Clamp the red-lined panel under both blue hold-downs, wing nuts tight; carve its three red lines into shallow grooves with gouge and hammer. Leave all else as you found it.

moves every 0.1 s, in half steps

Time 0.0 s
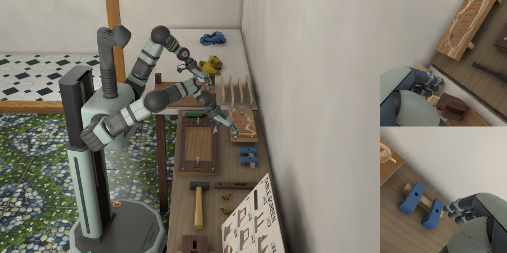C533 R539771651501600500597499476081t513490603i518589604m503590605r489590602e466710614 L513772762500600501403500524080t513510603i518411604m503411605r489410602e465686726

R497498500 L499498499
R497494497 L497494500
R497484497e501488501 L496484498e503488500
R496470498e501472501 L497470497e503472500
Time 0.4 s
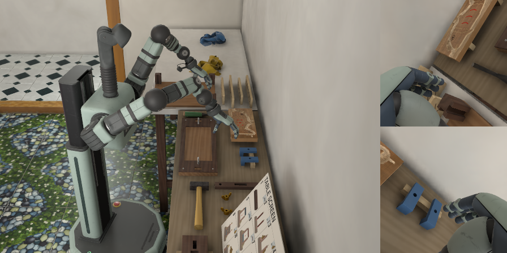C533 R539770651500600500597500476081t513490603i518589604m503590605r489590602e465708614 L513771762500600500403500524080t513510603i518411604m503411605r489410602e464684725

R497458500e501462501 L497458497e503460500
R497450500e500458503 L497448500e499456499
R499450499e500458503 L497448500e499456499
R496452498e500458503 L497452500e500458500
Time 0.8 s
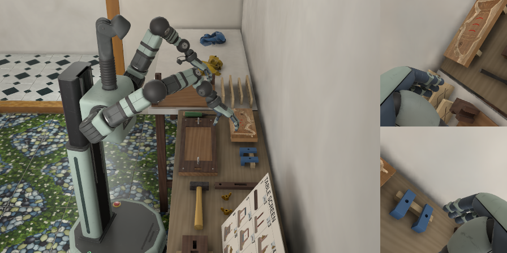C533 R539760651501600500597499476081t513490603i518589604m503590605r489590602e465699615 L513761762500600501403500524080t513510603i518411604m503411605r489410602e464675725

R496456498e500460503 L499454499e503460500
R499458499e501462501 L499458499e503462500
R499460499e503462503 L497460497e503462500
R497458500e501462501 L496458498e501460501
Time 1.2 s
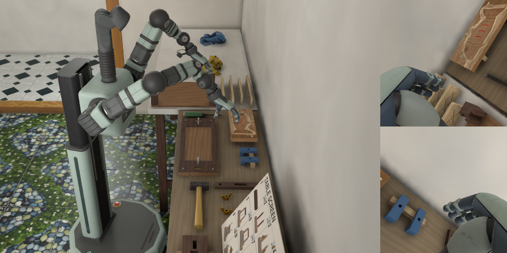C533 R539750651500600500597500476081t513490603i518589604m503590605r489590602e465690615 L513750762500600501403500524080t513510603i518411604m503411605r489410602e464666725

R496460498e501462501 L496460498e504462502
R497460497e501462501 L497458500e504462502
R497458497e501462501 L499458499e503460500
R496462498e503464500 L499462499e505462503
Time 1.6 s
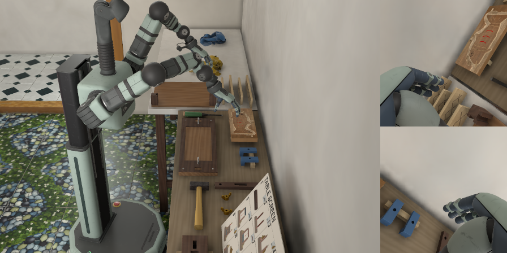C533 R539741651500600500597500476081t513490603i518589604m503590605r489590602e465681615 L513742762500600501403500524080t513510603i518411604m503411605r489410602e464657725

R496474498e506470500 L496474498e510468505
L496488498
R499498499
hold
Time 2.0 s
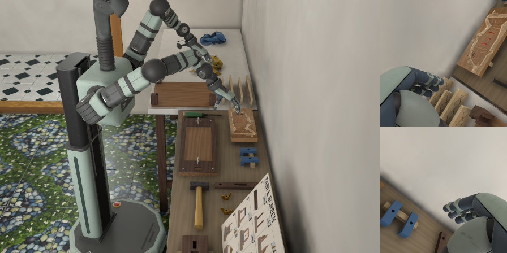C533 R539739651500600500597500476081t513490603i518589604m503590605r489590602e466677614 L513740762500600500403500524080t513510603i518411604m503411605r489410602e465653726

hold
hold
B500500501
B500502511
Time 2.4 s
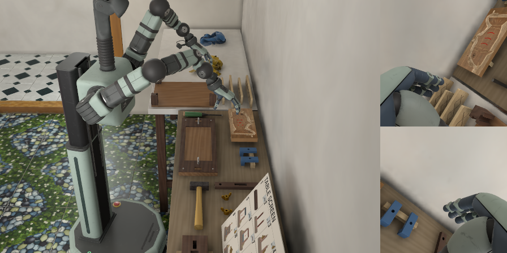C533 R539739652500600500597500476081t513490603i518589604m503590605r489590602e466677614 L513739763500600501403500523080t513510603i518411604m503411605r489410602e464653726

B499504528
B498507544
B497509555
B497510557
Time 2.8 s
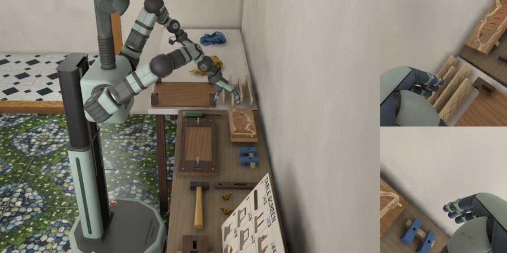C533 R540739674500600500599500490081t513490603i518589604m503590605r489590602e471677626 L498739781500600501400500510080t513510603i518411604m503411605r489410602e457653736

B497508551
B498506536
B499503518
hold
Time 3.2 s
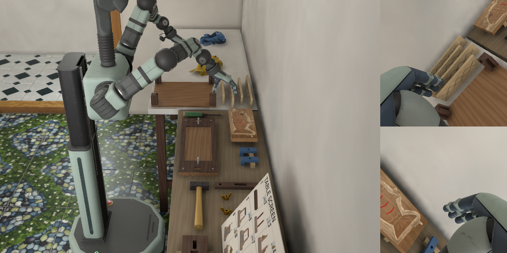C533 R538739690501600500600499499081t513490603i518589604m503590605r489590602e476677637 L487739792500600500400500501080t513510603i518411604m503411605r489410602e449653744

hold
hold
hold
hold
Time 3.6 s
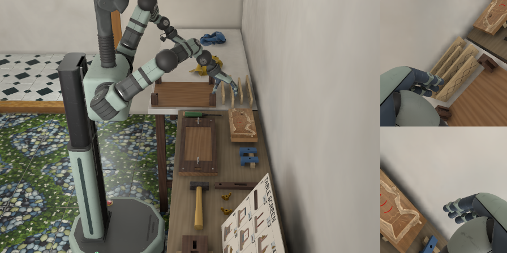C533 R539739689500600500600500499081t513490603i518589604m503590605r489590602e476677636 L488739791500600501400500501080t513510603i518411604m503411605r489410602e449653744

hold
hold
hold
R502506493t500502501i500498501m500497500r500497500 L513506488t500498501i500502501m500503500r500503500
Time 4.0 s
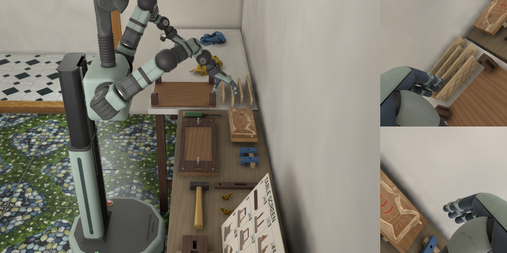C533 R539739689500600500600500499081t513490603i518589604m503589605r489590602e476677636 L488739791500600501400500501080t513510603i518411604m503411605r489410602e449653744

R508514491t500506501i500494501m500494500r500494500 L532516479497498500500t500494501i500506501m500506500r500506500
R515524487503502500500t500509501i500491501m500491500r500491500 L554526468t500491501i500509501m500509500r500509500
R519530483t500510500i500490500m500490500r500490500 L570532459497498500500t500490500i500510500m500510500r500510500
R525538477506504500500t500510500i500490500m500489500r500490500 L579536451497498500500t500490500i500510500m500511500r500511500
